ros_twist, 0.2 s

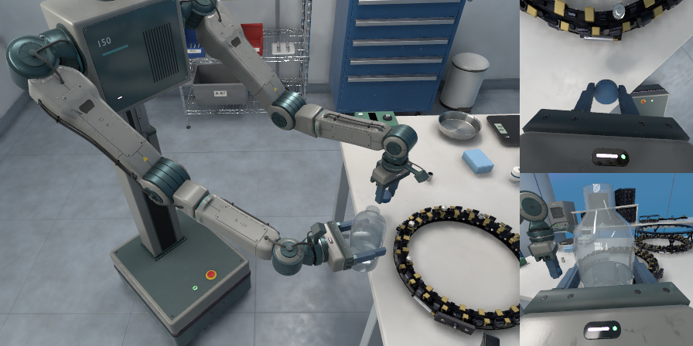R 819 136 169, 50 87 0, 87 -50 0, 78. L 726 370 67, -1 1 -100, -20 -98 0, 40. Camera 1066 -444 933, -54 49 -68, 70 71 -3

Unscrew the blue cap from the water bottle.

right_twist: {linear: {x: 0.000, y: 0.000, z: 0.000}, angular: {x: 0.00, y: 0.00, z: 0.00}}
right_gripper: {position: 0.068}
left_twist: {linear: {x: -0.002, y: 0.004, z: -0.122}, angular: {x: 0.00, y: 0.00, z: 0.00}}
left_gripper: {position: 0.031}
